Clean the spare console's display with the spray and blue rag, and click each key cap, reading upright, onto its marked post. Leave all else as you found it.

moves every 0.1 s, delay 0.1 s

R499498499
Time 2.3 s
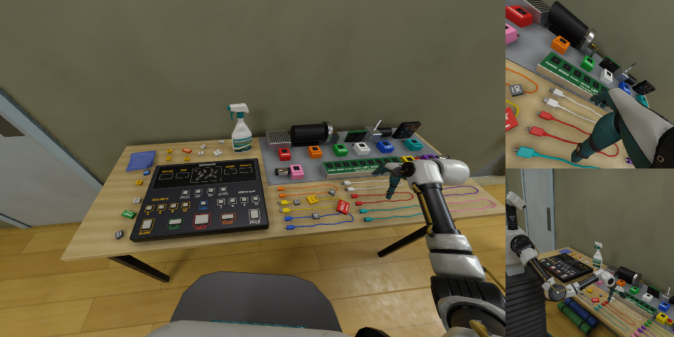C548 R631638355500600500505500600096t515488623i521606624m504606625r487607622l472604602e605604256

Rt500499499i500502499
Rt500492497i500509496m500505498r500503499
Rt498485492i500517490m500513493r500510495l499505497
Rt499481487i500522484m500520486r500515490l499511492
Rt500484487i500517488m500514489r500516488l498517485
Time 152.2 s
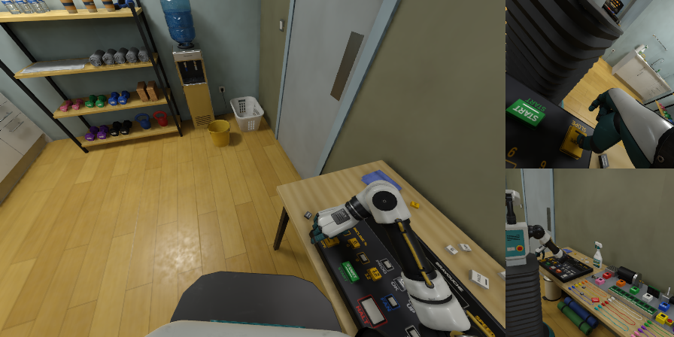C548 R559641302492600498405492471034t515513624i515581626m506543574r490540565l479539560e597616239

Rt500501501
hold
Rt500501501
R500510500t500505501i500495500
R499506501
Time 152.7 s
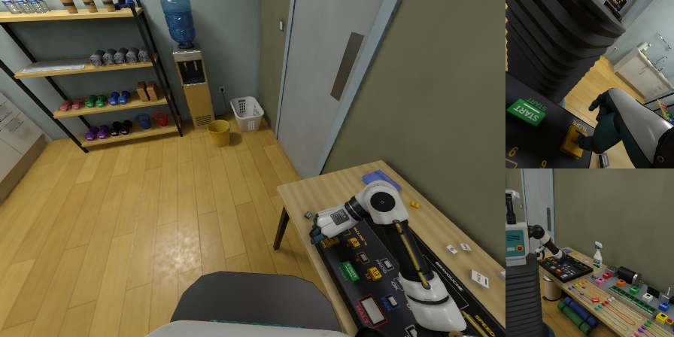C548 R559641302495600499404495471034t515513624i515581626m506543574r490540566l479539560e596617240

R499500501i500494500
R498491501i500496499
R502483504498504502500t500504500
R508478512497510499500t501500500i500498500
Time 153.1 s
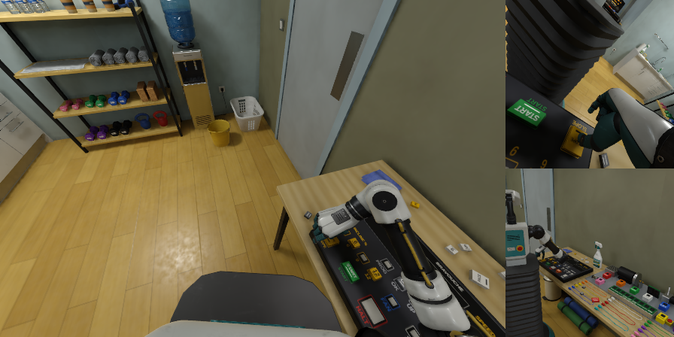C548 R559640302493600498404492471027t515517625i515574626m507543574r490540566l479539560e598615239

R517484521496518497500t501506499i501492499m500500499l500500499
R527494531495526495500t500503500i500499500m500500501l501500500
R534502536495532494500t500509499i501493499m500500499r500500499l500500499
R538505538495534493500t499500500i500504500m500501501r500500501l500500501
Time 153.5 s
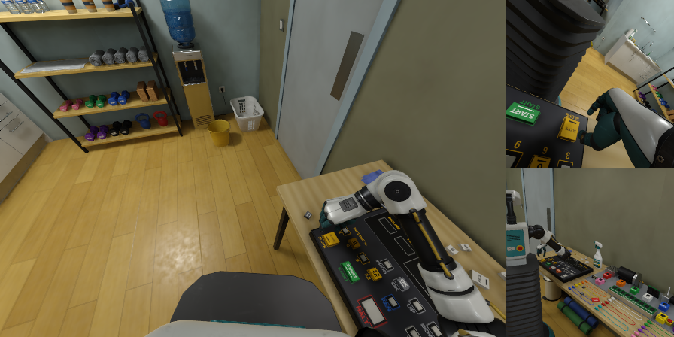C548 R565635309495600494400495494020t515521624i515569625m507543574r490540566l479539559e605609242

R540506537495534493500t500498500
R542505535495534493500i499505501
R545504532496534494500
R547503530497534494500l500500499
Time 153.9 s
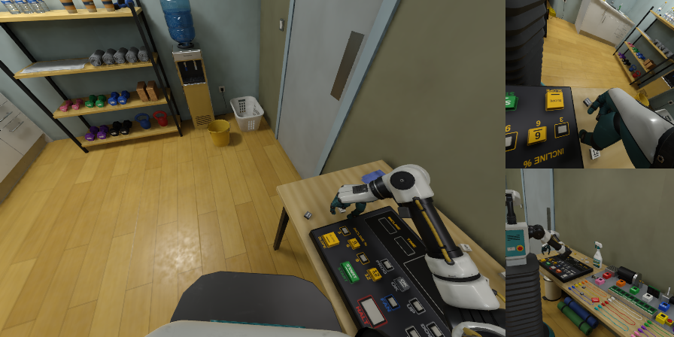C548 R584637325500599486411506545023t515521624i515573625m507544574r490540566l479539560e607605247

R548503527498534494500
R550502525499533495500
R552501522499533495500
R553499520500533495500
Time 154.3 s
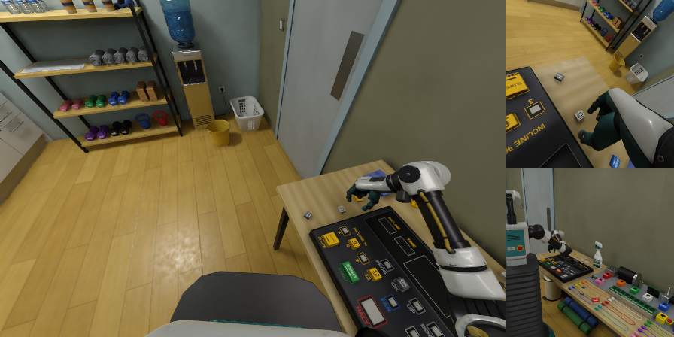C548 R601639334499599483436512576023t515521624i515573626m507544574r490540566l479539559e608603249

R554498517501533495500
R555497515501532496500
R557496511502532496500
R557495509503531496500
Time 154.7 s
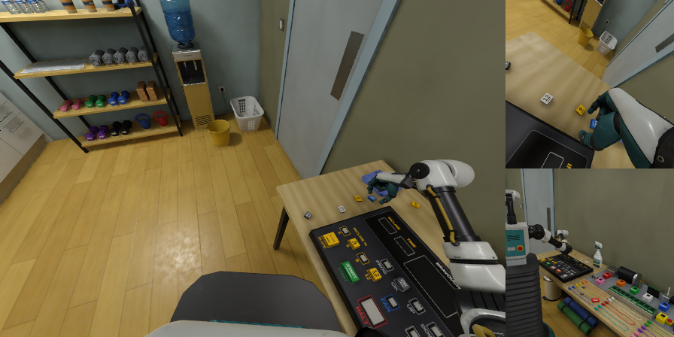C548 R625639343496599484482515597023t515521624i515573626m507544574r490540566l479539559e610599252

R558494505503531495500
R558493502504531495500
R558492499505530495500
R558491496505529495500
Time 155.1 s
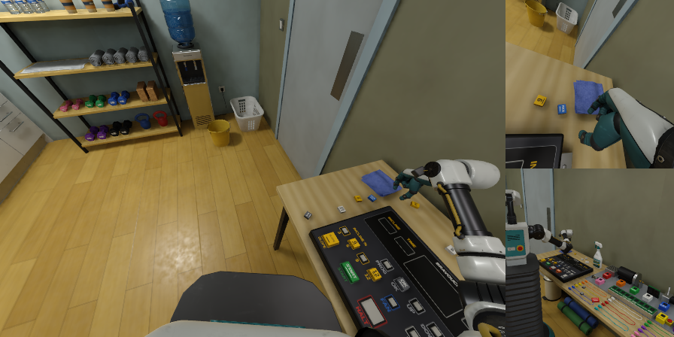C548 R645637345495599490519511598023t515521624i515573626m507544574r490540566l479539559e612597253

R553500494505527495500
R545517493505524496500
R530530494504516497500
R514533496502508498500
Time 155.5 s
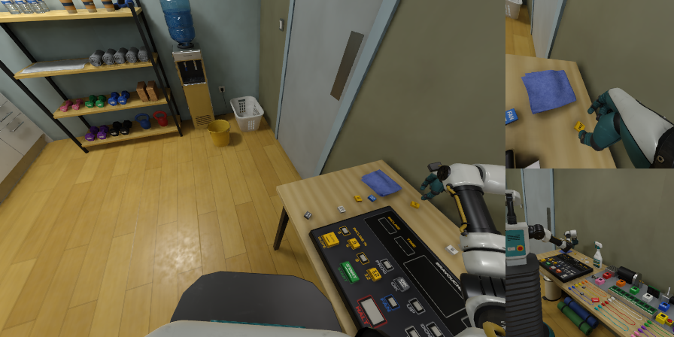C548 R667638344498600498554503584023t515521624i515573626m507544574r490540566l479539559e612596256

R503526499
R498516499
R498506499
hold
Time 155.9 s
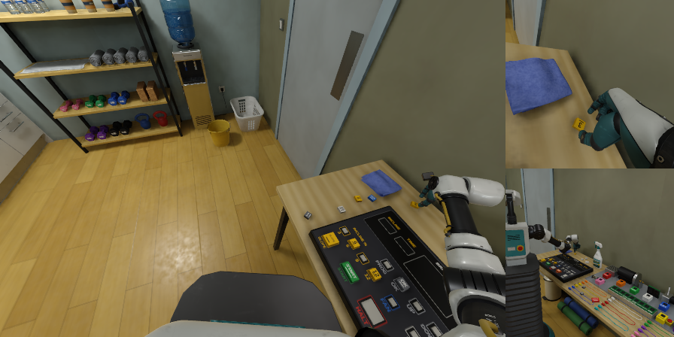C548 R671649343499600500560501580023t515521624i515573626m507544574r490540566l479539559e608599259

hold
R498498499
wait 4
R498498498
hold
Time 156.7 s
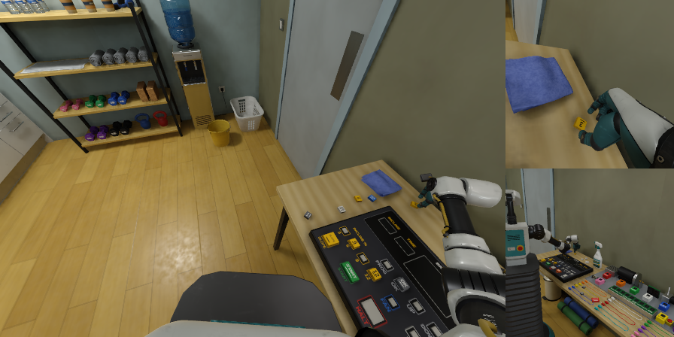C548 R671650343499600500560501580023t515521624i515573626m507544574r490540566l479539559e608599259

hold
hold
R499506499500500499500t500504500i500494500
R500514500500499499500
R499517500t500504500i500494499
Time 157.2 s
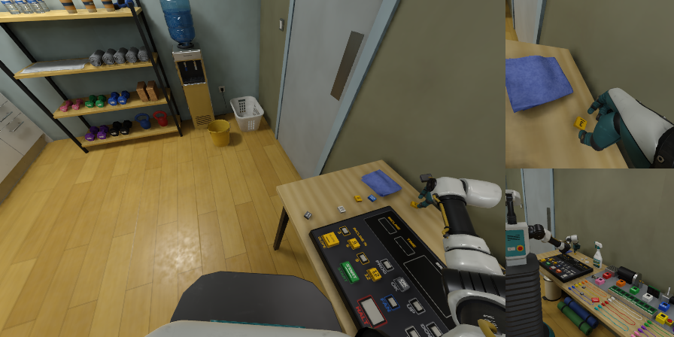C548 R671651343500600500560500580022t515521624i515572626m507544574r490540566l479539559e608599259

R499512500t500503500i500494499
R498506500t500503500i500495500
R498501499t500503500
Rt500504500i501496500
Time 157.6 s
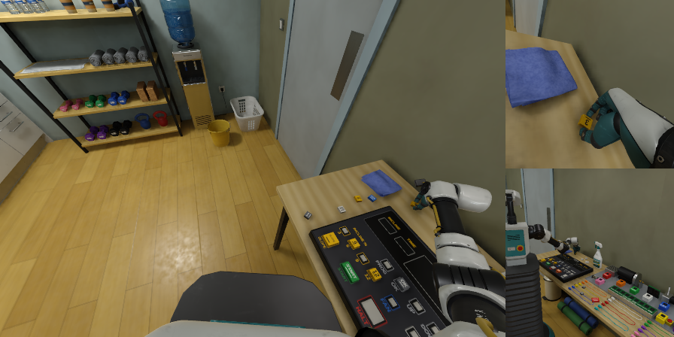C548 R671657343500600500559500581013t515526624i515564625m507544574r490540566l479539559e606601262

Rt500504500i501495500
Rt499501500i500497500
Rt500503499i500496498m500500499r500500499
R499496499t501508498i501492497m500500497r500500497l500500498
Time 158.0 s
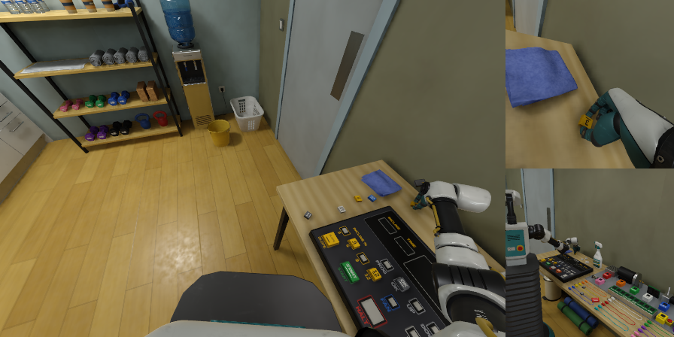C548 R672657343500600500559500581010t515528624i515562626m507544574r490540566l479539559e606601262

R499490499t501512497i502489497l501500497
R499477499m500500497r500500497
R498464499m500500497r500500497l501501497
R495450499499498500500m500500497r500500497
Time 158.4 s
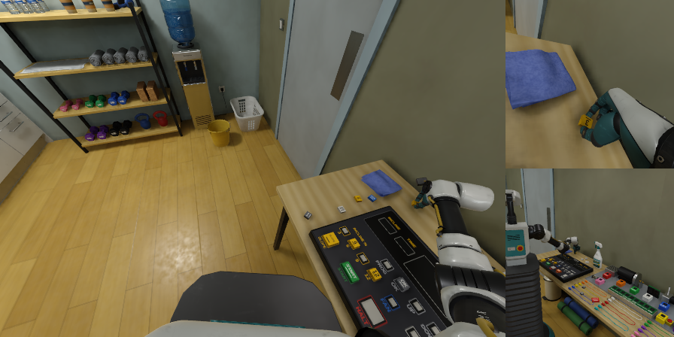C548 R671653343500600500559500581009t515529624i516561625m507544571r490540563l479539557e607600260

R488445500498494501500i501489496m500500497r500500497l500500498
R471459500495483501500m500500497r500500497l500500498
R455481500492473502500
R445498498491467503500t502512497i502490497m500500497r500501498l500501498
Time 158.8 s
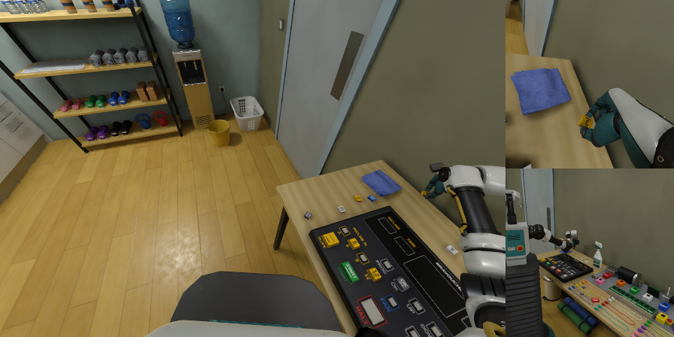C548 R664635343500600495546504589009t515529624i515561625m507544567r491540559l479540553e613595254

R444503497491465504500
R445504494492464503500m500500497r499501498
R445503492494463503500
R446501489495463503500m500501498r499501499l500501499
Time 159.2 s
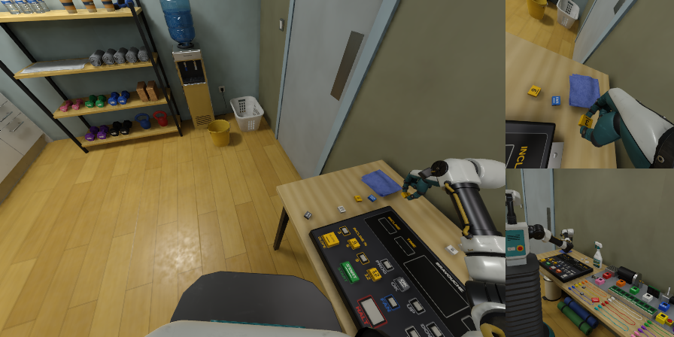C548 R645636342501599484507515599009t516529624i516561625m507544564r490541557l479541552e613596253

R447501487496463504500
R449499485497462504500
R450499483498462504500r500502499
R451498481499461504500
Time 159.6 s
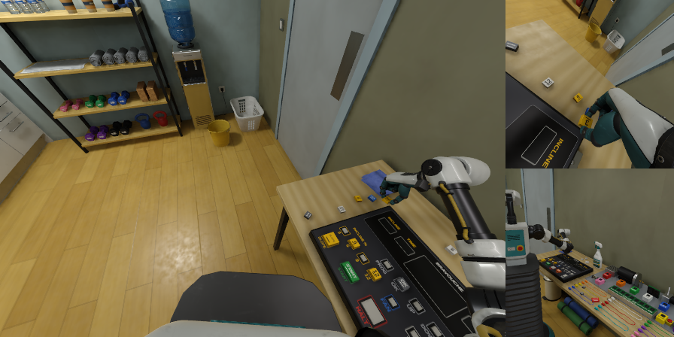C548 R623637336507598480451521585009t516529624i516561625m507545562r490542556l478542551e612597250

R452497479500461505500
R454496477501461506500
R456496476502461506500
R458495474503461507500
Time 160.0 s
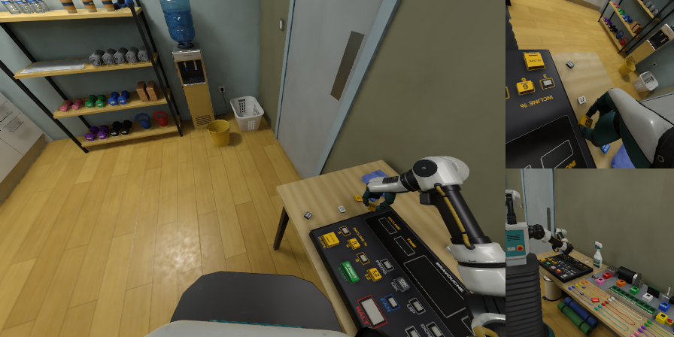C548 R607636329511598485418517554009t516529624i516561625m507545562r490543556l478542551e612598248

R460495473503462508500
R461494471504461508500
R463496471504462508500
R471503476503469508500
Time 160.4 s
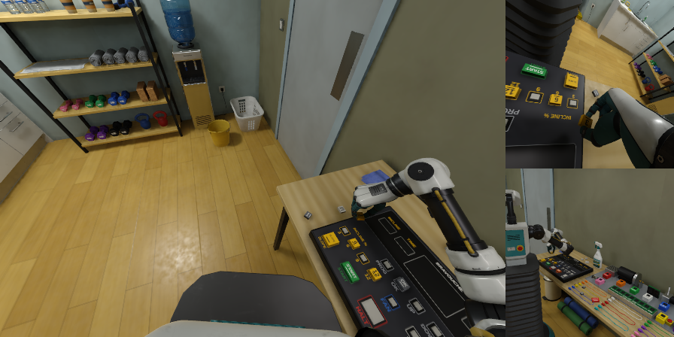C548 R589634317507600496400507498009t516529624i516561625m507545562r490543556l478542551e611600245

R480509484502479506500
R489511491501488504500
R494507497
R498503499
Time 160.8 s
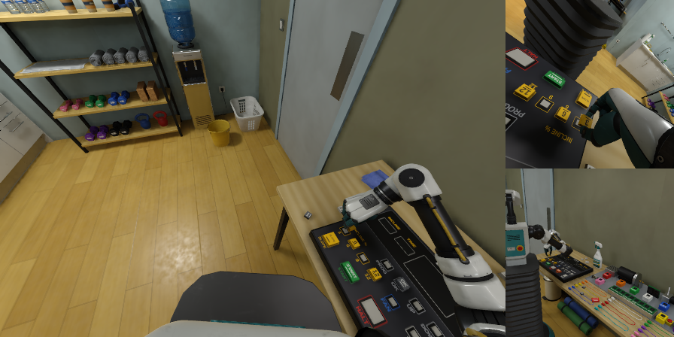C548 R583637311501600500404501472009t516529624i516561625m507545562r490543556l478542551e608604245

hold
R499499500
hold
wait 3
R499499501
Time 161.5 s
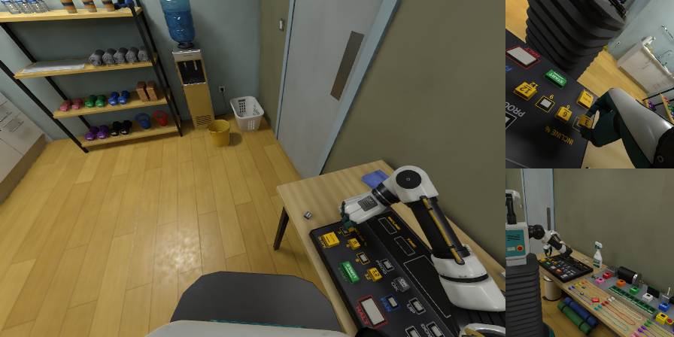C548 R582638311500600500404500472009t516529624i516561625m507545562r490543556l478542551e608604245

hold
hold
hold
R499506500500501501500
R498513500
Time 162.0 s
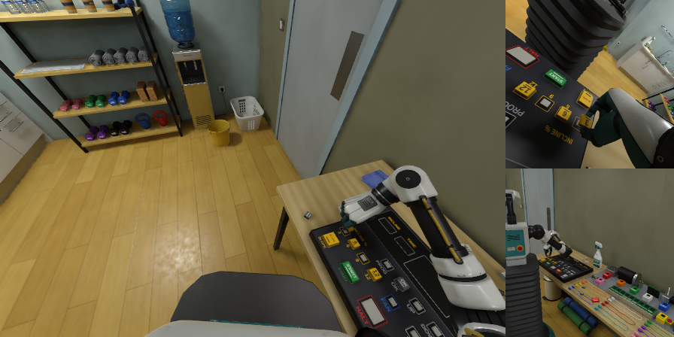C548 R582638311500600500404500472009t516529624i516561625m507545562r490543556l478542551e608605245

R498514500500501501500
R498509500
R499505500
R499503500
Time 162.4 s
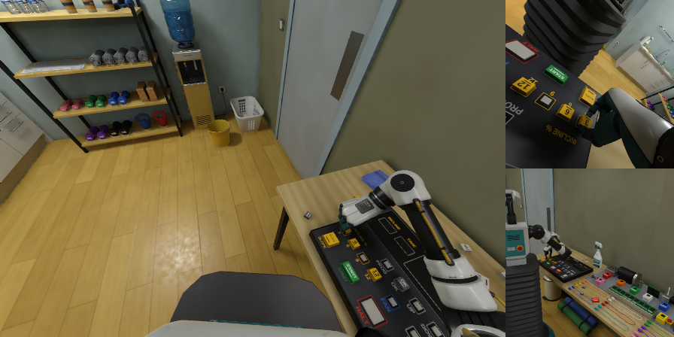C548 R582643311499600499404499473009t516529624i516561625m507545562r490543556l478542551e606607244

R499501500
R499500500
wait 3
R499499500t501506499i500495499
Rt500499500i500499500
R499498500t500498500i500502500
R499497500t500496500i500504500
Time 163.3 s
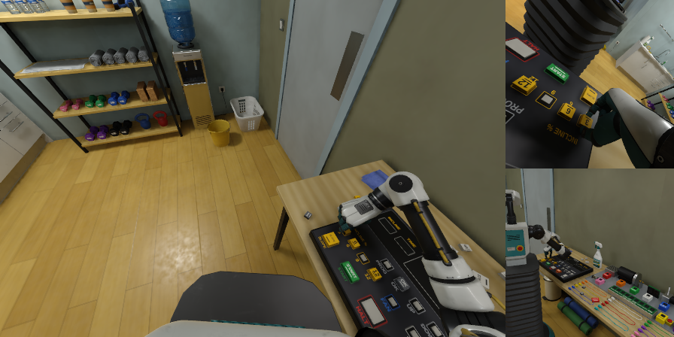C548 R582644311499600500404499473011t516528624i516562626m507545562r490543556l478542551e605608244

R499491500t500490500i500512500m500500502r500499502l500499501
R498485500i500512500m500498507r500497503l501497503
R494484499500500502500t499495500i499508500m500498507r500499505l501498505
R489488498499500503500m499499507r500499503l500499503
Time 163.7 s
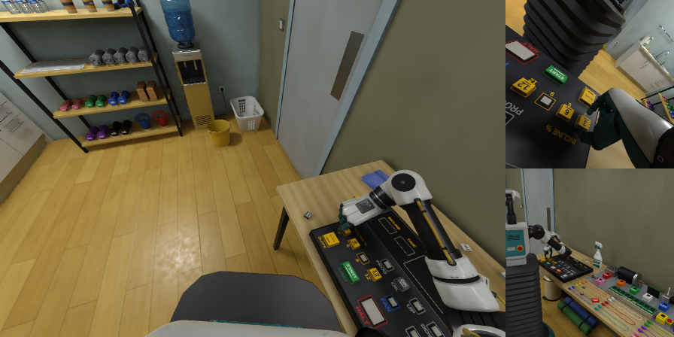C548 R582641311499600500404499473025t516519624i516574626m507544567r490541558l479539553e607605244

R484493496499500505500m499500505r500500502l500500502
R481497496498500506500r500499505l500501503
R485504497m500500502
R492511499r500499503l500500503
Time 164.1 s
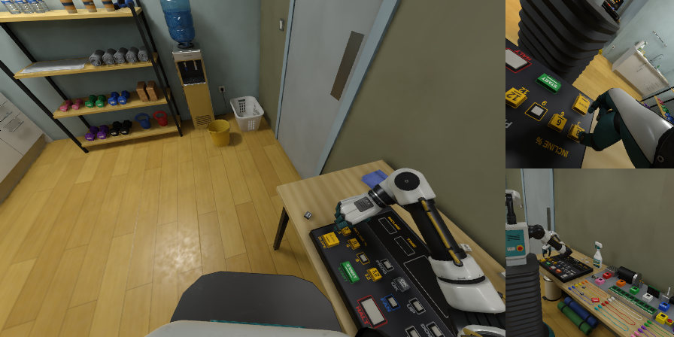C548 R577639310493600498404493473026t515519624i515575626m506543573r490541562l478539556e607606244

R498514499i500499500m500500501r500500501
R499514499r500500501
R499514499l501500501
hold
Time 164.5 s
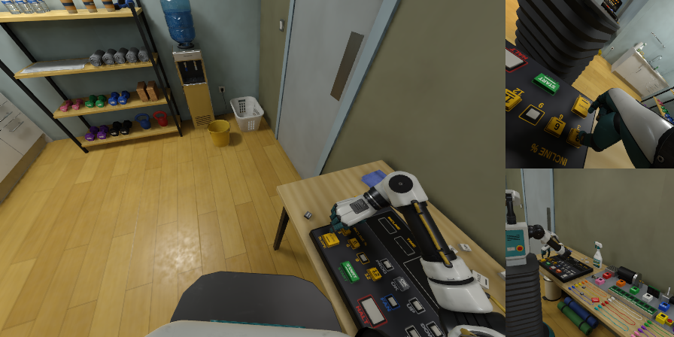C548 R575641311493600498404493473025t515519624i515575626m506543574r490540566l478539559e605609245

Rt500499501
hold
Rt500498502
R498511500
R499508500
R499501500t500497502
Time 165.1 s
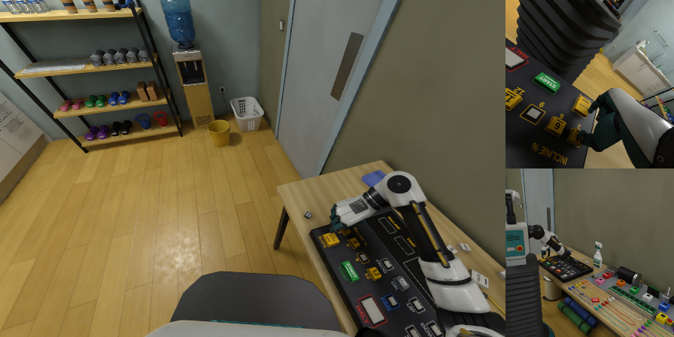C548 R576641311495600499404495473024t515520624i515575626m506543574r490540566l479539560e605609245

R499493500
R505488505499504503500
R516488513500512501500t500499500
R529492522500521500500t500501499
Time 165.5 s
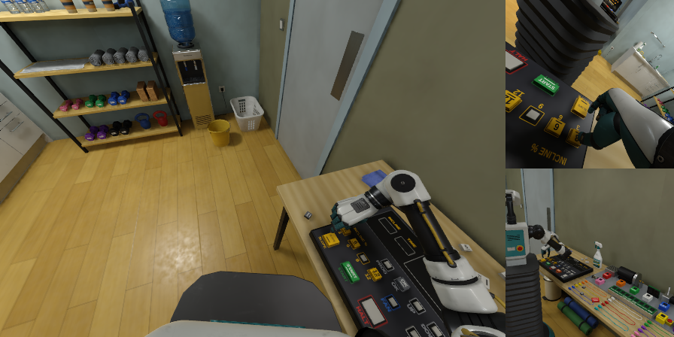C548 R576639310492600498404492474027t515517626i515575626m506543574r490540566l479539560e606607244

R540497530499528499500
R547498535499533498500t500501499
R549499537499534497500
R549499537499534497500
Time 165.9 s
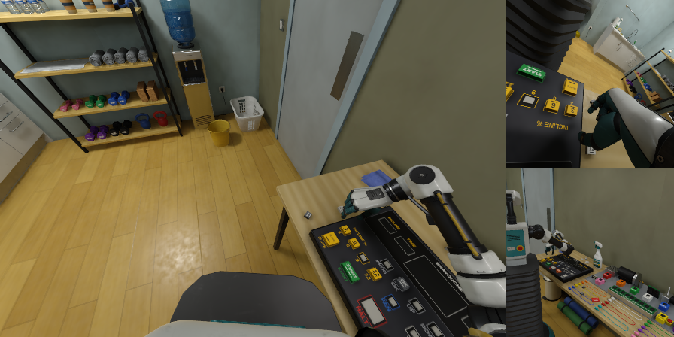C548 R590638322493600499401493509026t515519625i515575626m506543574r490540566l479539560e613599245

R548499537500534497500
R548498537500534497500
R548498537500535497500
R547502537499534497500
